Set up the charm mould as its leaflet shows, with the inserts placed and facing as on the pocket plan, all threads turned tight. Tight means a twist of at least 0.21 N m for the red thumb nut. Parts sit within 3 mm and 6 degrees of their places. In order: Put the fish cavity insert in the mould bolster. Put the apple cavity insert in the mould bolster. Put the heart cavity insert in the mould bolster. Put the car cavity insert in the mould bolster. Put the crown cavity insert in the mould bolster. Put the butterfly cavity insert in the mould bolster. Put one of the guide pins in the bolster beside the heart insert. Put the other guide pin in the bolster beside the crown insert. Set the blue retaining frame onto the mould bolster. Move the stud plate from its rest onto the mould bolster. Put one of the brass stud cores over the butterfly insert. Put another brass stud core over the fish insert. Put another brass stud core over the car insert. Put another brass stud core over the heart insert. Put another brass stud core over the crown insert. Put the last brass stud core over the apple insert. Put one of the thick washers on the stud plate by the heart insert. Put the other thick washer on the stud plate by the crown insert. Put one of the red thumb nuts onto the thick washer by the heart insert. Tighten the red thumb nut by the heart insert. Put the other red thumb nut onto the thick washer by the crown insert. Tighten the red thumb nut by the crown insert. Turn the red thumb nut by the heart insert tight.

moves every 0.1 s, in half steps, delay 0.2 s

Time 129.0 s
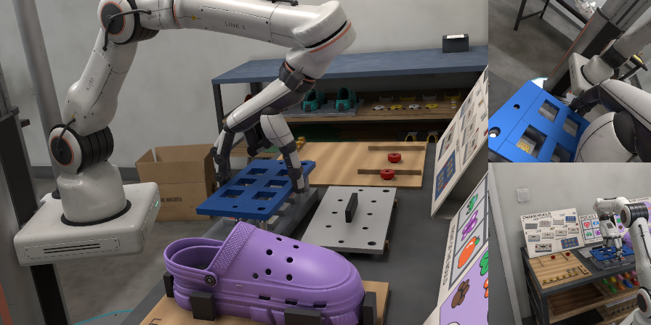C519 R500587477500600501410500543126t521494677i534642678m509642678r486561579l469559572e445508520

R497506500502500501500
R498506499503500503500
R500506497506500502500
R498502499
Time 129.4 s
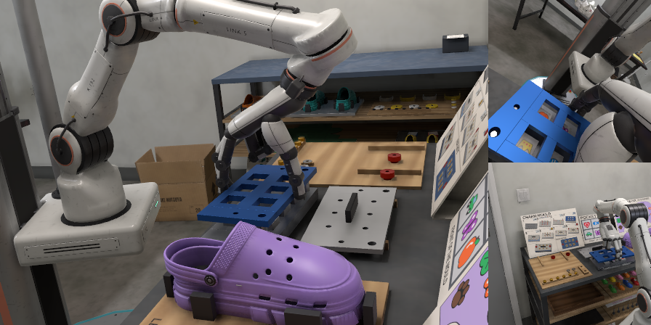C519 R500590477500600501410499544126t521494677i534642678m509642678r486561579l469559572e445509519

hold
R499494502
hold
hold
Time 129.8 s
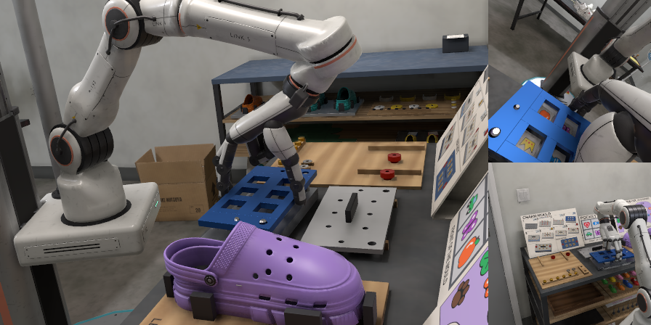C519 R500591476499600504410497544126t521494677i534642678m509642678r486561579l469559572e447510518

R499500502
R499506502
R497508503498500499500
R497506503497500497500
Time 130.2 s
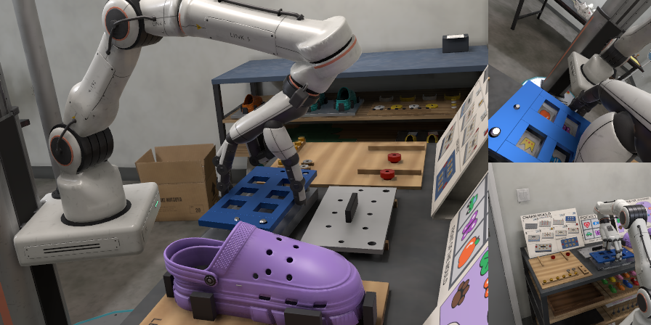C519 R500592476499600504410497544126t521494677i534642678m509642678r486561579l469559572e447510518

R496504505495500496500
R496506505
R497508503498500499500
R497508500
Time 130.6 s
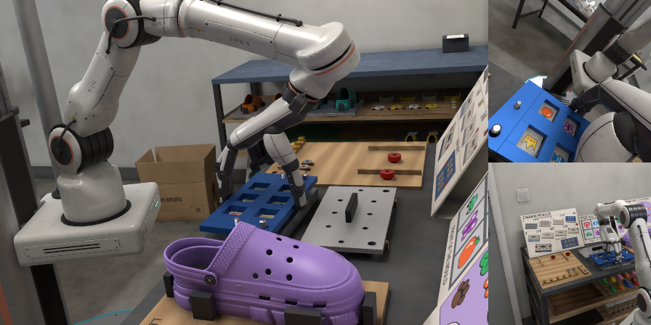C519 R500595476500600502410499544126t521494677i534642678m509642678r486561579l469559572e446509519

R496502502
hold
R499494502
hold
